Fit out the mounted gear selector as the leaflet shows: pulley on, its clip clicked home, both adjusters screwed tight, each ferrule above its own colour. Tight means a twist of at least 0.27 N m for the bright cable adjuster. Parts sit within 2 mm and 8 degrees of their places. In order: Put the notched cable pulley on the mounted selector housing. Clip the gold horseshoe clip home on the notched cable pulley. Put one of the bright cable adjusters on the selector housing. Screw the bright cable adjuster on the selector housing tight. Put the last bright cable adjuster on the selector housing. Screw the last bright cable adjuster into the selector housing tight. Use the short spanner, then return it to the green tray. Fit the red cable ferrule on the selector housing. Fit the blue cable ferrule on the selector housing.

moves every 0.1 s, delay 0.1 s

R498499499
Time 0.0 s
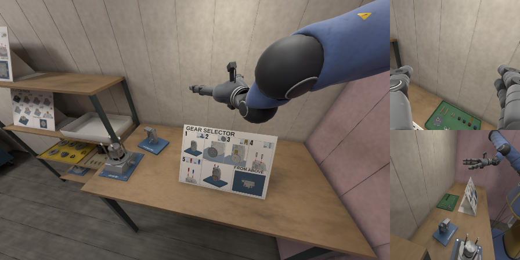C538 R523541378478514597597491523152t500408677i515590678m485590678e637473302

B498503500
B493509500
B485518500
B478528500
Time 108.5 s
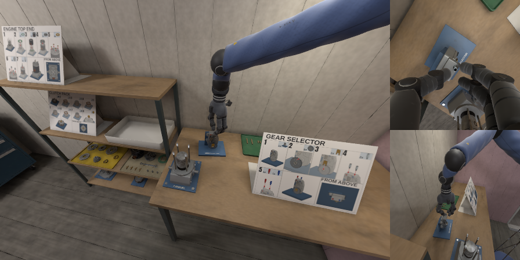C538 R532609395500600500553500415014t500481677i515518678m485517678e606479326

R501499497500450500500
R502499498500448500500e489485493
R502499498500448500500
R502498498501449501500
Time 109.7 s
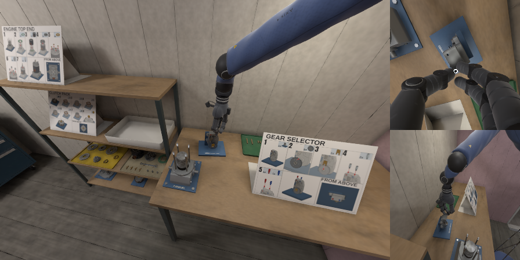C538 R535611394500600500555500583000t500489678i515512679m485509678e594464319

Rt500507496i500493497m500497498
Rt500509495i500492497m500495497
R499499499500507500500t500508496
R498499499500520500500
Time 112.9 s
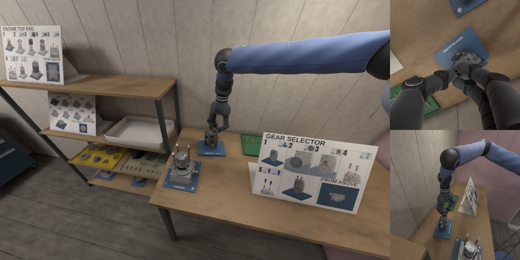C538 R535611396499600500432500573000t500491676i515512678m485505676e621507334

R499496498500524500500t500498500i500502500m500502500
R499496499t500497500i500503500m500504500
R499495501500493500500t500496499i500504499m500505500
R498496501500478500500t500493500i500505500m500507501
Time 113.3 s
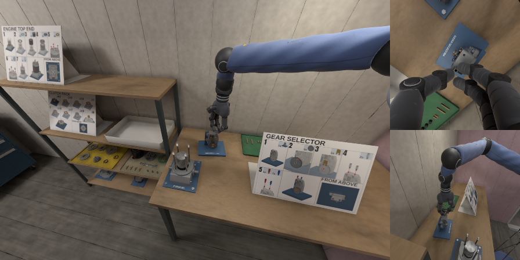C538 R535610396499600500453500589001t500487676i515514678m485508676e621505333

R497497501500465499500i500503500m500507502
R496498501500456499500m500506502e493489499
R496498501501451500500m500504501e492486498
R496498500501450500500m500503501e493487498
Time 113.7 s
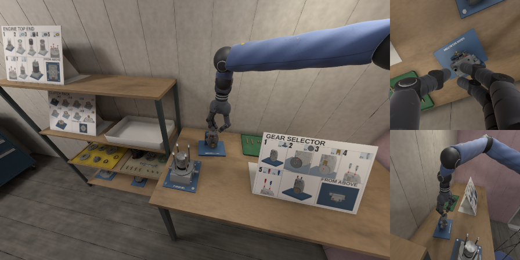C538 R534609397500600500414500552013t500481676i515518678m485515677e618501333

R495499500500450500500e491488499
R495498500500450500500e491487498
R495498499501449500500e491487497
R496499498501449500500e492487497
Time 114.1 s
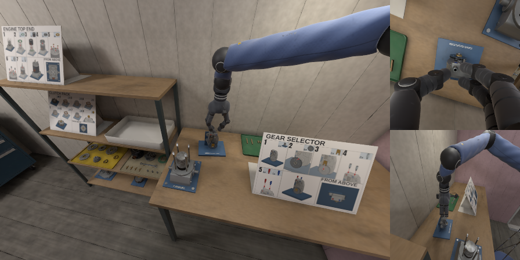C538 R533609397500600500402500481014t500481677i515518678m485517678e615495331

R496499498500448500500e491486497
R496499497500448500500e490486497
R496498497501448500500e491486496
R497498496501449500500e492486495
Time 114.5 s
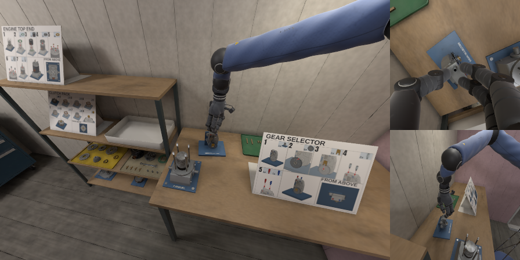C538 R532609397500600499442500418014t500481677i515518678m485517678e611488330

R498498496500449500500e491485495
R499499496500449500500e490485495
R499498497501449500500e491484494
R499499496501449500500
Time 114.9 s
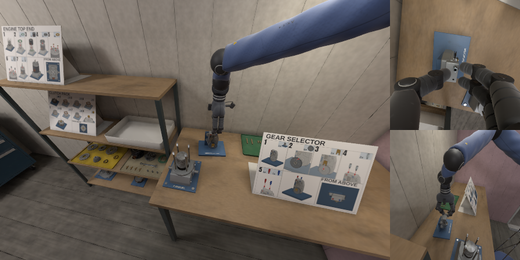C538 R532609395500600500514500401014t500481677i515518678m485517678e606481327

R500499496500449500500
R500499496500449500500e489485493
R501498497500449500500e488483492
R502499497500449500500
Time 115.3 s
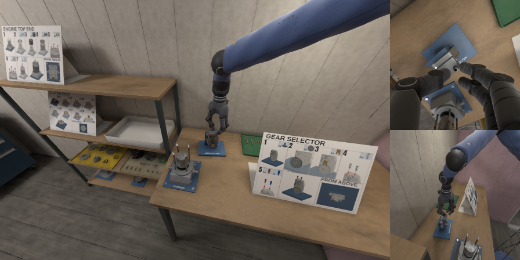C538 R532609394501600500578500437014t500481677i515518678m485517678e602473324

R502499498500449500500e488485493
R502499498501449501500
R502499499501449501500t500501500i500499500m500499500
R502500499500449500500t500505500i500495500m500495500e483486495
